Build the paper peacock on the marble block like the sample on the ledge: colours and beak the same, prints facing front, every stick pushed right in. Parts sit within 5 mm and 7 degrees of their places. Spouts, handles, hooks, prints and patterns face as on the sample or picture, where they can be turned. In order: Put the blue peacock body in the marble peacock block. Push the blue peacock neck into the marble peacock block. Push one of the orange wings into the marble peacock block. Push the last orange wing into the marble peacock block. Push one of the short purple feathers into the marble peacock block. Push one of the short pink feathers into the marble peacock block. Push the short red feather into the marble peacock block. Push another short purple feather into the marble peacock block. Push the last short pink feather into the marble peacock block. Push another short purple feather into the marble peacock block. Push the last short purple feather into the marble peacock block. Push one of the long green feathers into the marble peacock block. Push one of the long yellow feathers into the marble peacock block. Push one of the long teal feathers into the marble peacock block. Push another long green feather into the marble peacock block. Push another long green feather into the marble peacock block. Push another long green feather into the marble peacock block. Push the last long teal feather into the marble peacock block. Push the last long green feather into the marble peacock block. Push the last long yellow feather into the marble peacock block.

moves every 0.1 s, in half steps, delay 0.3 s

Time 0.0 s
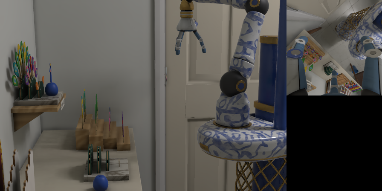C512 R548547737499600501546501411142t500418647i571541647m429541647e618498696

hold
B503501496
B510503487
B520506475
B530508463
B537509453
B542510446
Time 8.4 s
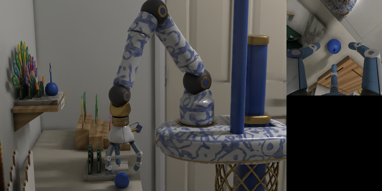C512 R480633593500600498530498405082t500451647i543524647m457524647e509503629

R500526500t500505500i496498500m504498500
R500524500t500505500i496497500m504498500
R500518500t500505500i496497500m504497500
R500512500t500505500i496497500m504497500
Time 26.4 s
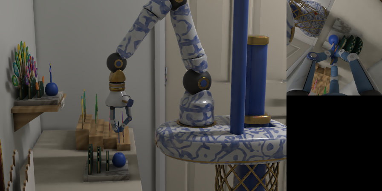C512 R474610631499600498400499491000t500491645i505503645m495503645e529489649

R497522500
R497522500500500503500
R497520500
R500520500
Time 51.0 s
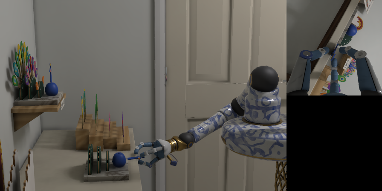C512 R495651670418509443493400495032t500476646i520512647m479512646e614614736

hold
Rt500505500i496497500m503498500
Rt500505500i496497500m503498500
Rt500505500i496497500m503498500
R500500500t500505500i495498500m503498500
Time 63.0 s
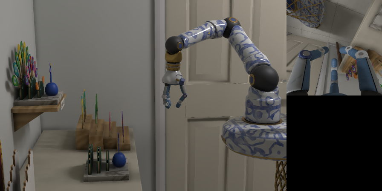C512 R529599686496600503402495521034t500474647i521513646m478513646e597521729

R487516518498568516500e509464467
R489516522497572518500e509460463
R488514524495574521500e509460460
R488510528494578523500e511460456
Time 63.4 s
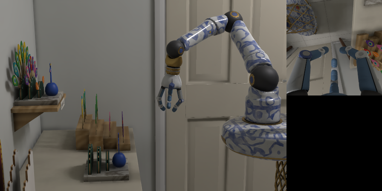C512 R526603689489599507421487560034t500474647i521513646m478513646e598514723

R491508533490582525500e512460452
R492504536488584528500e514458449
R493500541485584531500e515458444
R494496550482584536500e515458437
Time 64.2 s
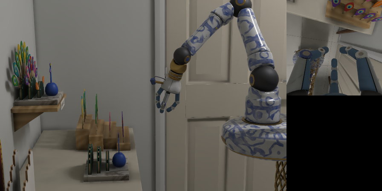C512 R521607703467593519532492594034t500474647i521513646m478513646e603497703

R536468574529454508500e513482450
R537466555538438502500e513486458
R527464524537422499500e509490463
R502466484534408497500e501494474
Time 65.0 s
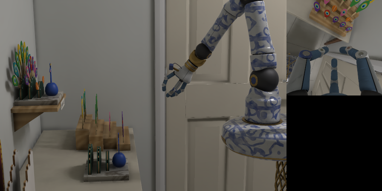C512 R528594727438578513496481598034t500474647i521513646m478513646e608487680

R499514436516426474500
R507512449519434474500
R511510464520440472500
R513508478521446473500
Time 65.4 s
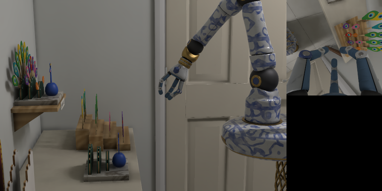C512 R524594709451586487434473570034t500474647i521513646m478513646e604488679

R513506489522454476500
R511502498521460478500e475504490
R508498503518468481500
R505498506517474483500
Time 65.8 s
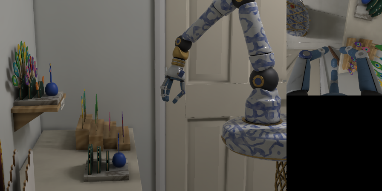C512 R527597701476596483406482529034t500474647i521513646m478513646e599489678

R506496509515478486500
R503496507513482489500
R502496504509488494500
R500498503505494496500
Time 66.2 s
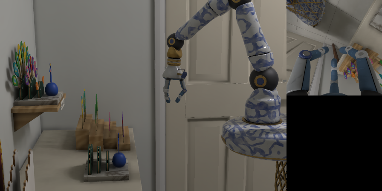C512 R529597701494600493400494502034t500474647i521513646m478513646e595490677

hold
hold
hold
hold
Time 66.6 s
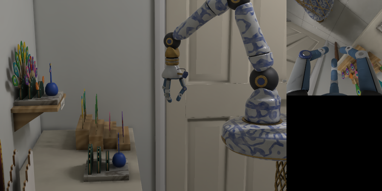C512 R530596703500600500400500492034t500474647i521513646m478513646e593490676

B503500500
B509500500
B516500500
B522501500
B527501500
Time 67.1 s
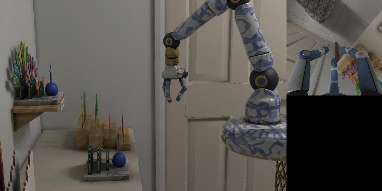C512 R530596703500600500400500492034t500474647i521513646m478513646e593490676

B532501500
B537501499
B540501499
B543501500
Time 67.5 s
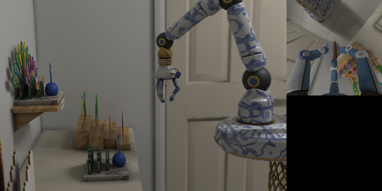C512 R521596702500600500400500492034t500474647i521513646m478513646e584490675

B544501500
B545501500
B545501500
B544502500
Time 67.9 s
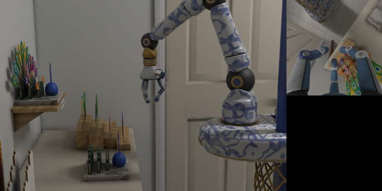C512 R504596700500600500400500492034t500474647i521513646m478513646e567490673

B542502499
B539501499
B535500500
B530501500
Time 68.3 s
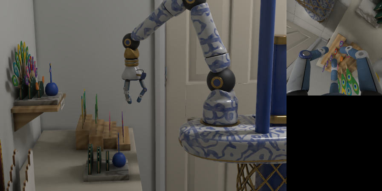C512 R484596698500600500400500492034t500474647i521513646m478513646e547490671

B525501500
B520501500
B514500500
B507500500
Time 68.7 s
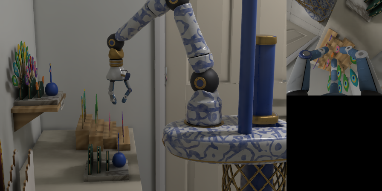C512 R468596697500600500400500492034t500474647i521513646m478513646e532490670

hold
hold
hold
hold
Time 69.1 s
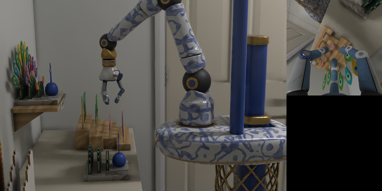C512 R462596696500600500400500492034t500474647i521513646m478513646e526490669

R498512513
R495528531497500500500
R490548552494500501500
R487564567493500500500
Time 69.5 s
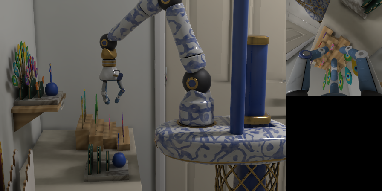C512 R462596696500600500400500492034t500474647i521513646m478513646e526490669

R486570576491500499500
R485568573490498500500
R487552557492498501500
R490534535494500501500
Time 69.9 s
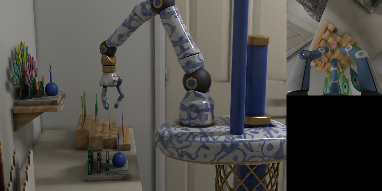C512 R461606706500600496400500492034t500474647i521513646m478513646e518495677

R494516515
hold
hold
R500500500
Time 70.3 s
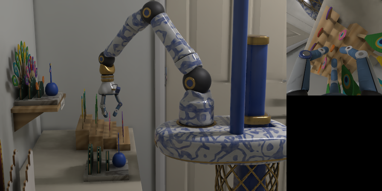C512 R458618718501599489400500492034t500474647i521513646m478513646e509504689

R500502500t500503500i498499500m502499500
R500508500t500505500i497498500m504498500
R500518500t500505500
R500528500t500505500i496498500m504498500
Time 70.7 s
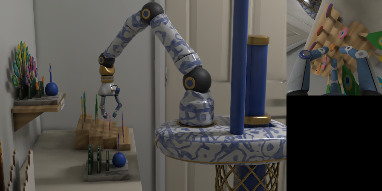C512 R458618719501599490400500492034t500474647i521513646m478513646e509505689

R500532500t500505500i496498500m504498500
R501532498t500505500m504498500
R501530498t500505500i496498500m504498500
R503524500t500505500i496498500m504498500
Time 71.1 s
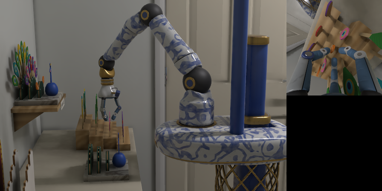C512 R457622719501599490400500492026t500480647i519511646m482511646e507506690

R502514501t500505500i496498500m504497500
R502506501t500505500i496497500m504497500
Rt500505500i496497500m504497500
Rt500505500i496497500m504498500
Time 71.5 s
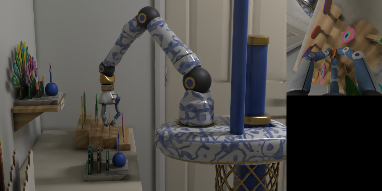C512 R458629719501599489400500492016t500486647i514509646m486509646e505509692

Rt500500499i496497500m499500500
R501500498i495497500m499500500
R503498500i495496499
R502484501t500509496i493495495m509494495
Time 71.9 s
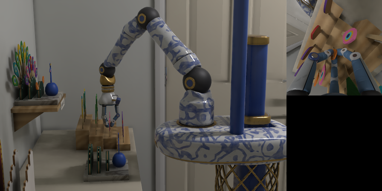C512 R458629719501599490400500492007t500490647i511507647m490506647e505509693

R500466500t500522488i479487483m524485483
R501450498t500532478i469480468m535480468
R503442495501500498500t500533475i467478464m534479466
R512432486506500499500t500531476i467479463m533479465
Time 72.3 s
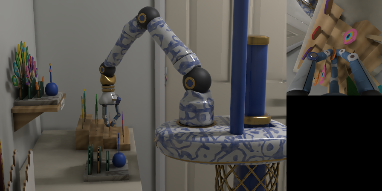C512 R458628719501599490400500492004t500489647i506505647m490506646e506509692

R520428472509500501500
R530436448516500502500
R534450428522500501500i467478464
R529464410523500502500
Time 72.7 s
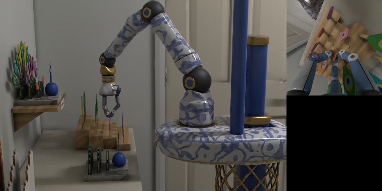C512 R459616717501600492400500492000t500493646i505505645m495505644e511502687

R525478400524500500500
R520488396524500500500
R514494394523500502500
R509498394523502502500
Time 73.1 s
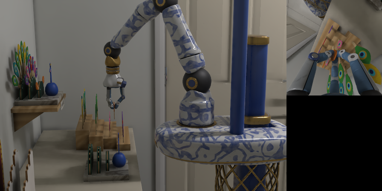C512 R466604703499600506400499492000t500493645i504505645m495505644e523491670

R506502394523502502500
R505506393523502502500
R500508392523500502500
R498510393523500502500
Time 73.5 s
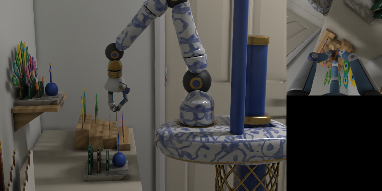C512 R469603680497597525400499492000t500493645i504505645m495505644e531488659

R498514393523502502500
R496518394522502503500
R494522395522500503500
R494524395523500502500
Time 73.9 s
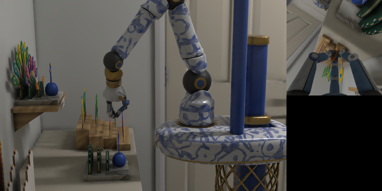C512 R469604657496591542400499491000t500493645i504505645m495505644e526489650

R492528394523500502500
R491534398525500503500e443570415
R492540401525500503500
R492548404525500503500
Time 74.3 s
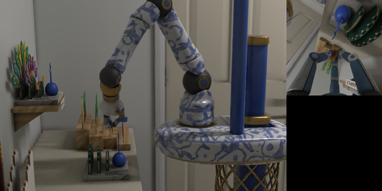C512 R468608634495582557400499492000t500493645i504505645m495505644e513497635

R493554409527500504500
R495558428524500505500
R496556453519498504500
R498540482512498501500
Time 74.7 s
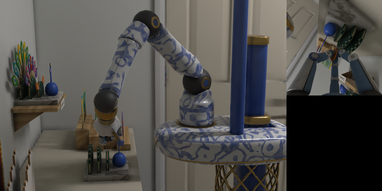C512 R466616613494569572400499493000t500493645i504505645m495505644e502515615

R499522502
R497510508500500500500
hold
hold
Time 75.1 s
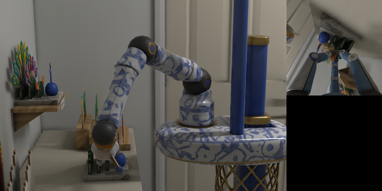C512 R466627602493557582400499492000t500493645i504505645m495505644e499534601

hold
hold
hold
R503506507503500500500
